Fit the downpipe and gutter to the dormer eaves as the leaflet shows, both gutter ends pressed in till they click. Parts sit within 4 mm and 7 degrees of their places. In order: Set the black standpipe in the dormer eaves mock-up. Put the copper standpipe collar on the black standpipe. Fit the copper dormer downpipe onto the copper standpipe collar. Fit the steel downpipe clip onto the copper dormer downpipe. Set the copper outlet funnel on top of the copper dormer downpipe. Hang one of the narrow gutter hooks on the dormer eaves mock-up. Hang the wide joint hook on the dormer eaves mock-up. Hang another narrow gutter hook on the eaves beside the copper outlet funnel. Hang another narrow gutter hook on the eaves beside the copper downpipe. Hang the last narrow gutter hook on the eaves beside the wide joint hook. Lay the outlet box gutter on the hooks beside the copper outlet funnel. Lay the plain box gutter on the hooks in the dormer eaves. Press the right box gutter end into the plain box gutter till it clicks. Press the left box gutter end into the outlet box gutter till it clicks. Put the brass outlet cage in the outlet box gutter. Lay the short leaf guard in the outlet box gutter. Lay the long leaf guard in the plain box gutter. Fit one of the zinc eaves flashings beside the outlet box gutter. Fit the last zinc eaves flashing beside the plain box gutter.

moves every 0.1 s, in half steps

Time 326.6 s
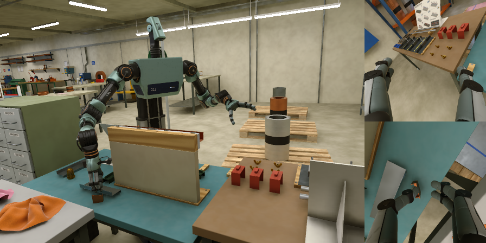C514 R395634500506600499508499400023t500479645i512520647m488519646e368564576 L584582595538539416415552486126t500575645i512426647m488426647e543577719

R469520532506466513500
R478512521505476509500
R486504512
R497500505501496502500
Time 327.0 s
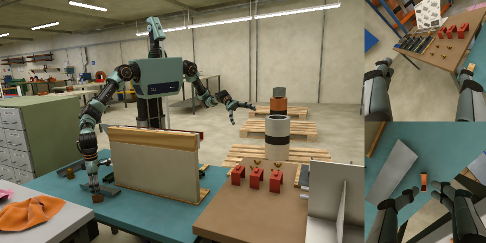C514 R390637505500600503525503403023t500479645i512520647m488519646e367565578 L584582595538539416415552486126t500575645i512426647m488426647e543577719

R500498503
hold
hold
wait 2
R500520500500506500500
